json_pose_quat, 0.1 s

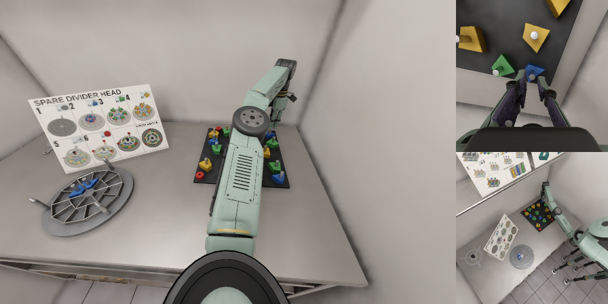R 883 -238 95, 0 0 -100, 99 13 0, 20. Base. Camera 239 -2 508, 73 -2 -68, -2 -100 0
{"arm": {"position": [0.883, -0.238, 0.095], "rotation": [0.000, -0.659, -0.752, -0.001], "gripper": 0.020}, "base": [0.000, 0.000, 0.000]}

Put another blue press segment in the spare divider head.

{"arm": {"position": [0.884, -0.237, 0.079]}}
